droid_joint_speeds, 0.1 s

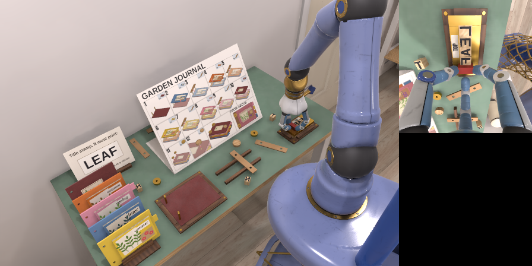R joints 56 21 13 133 -16 28 -160, 285 -238 49, -4 -3 -100, -65 76 0, 22, tips 0 -23 146, 20 11 147, -9 5 142. Torso joints 490. Base. Camera 44 602 908, 43 -55 -72, -83 -55 -8

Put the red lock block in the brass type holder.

[0.68, 0.10, 0.55, 0.00, -0.06, -0.01, -0.11, 0.95, 0.000, 0.000, 0.000, 0.000, 0.000, 0.000, 0.000, 0.000, 0.000, -0.002, 0.000, 0.000, 0.00]
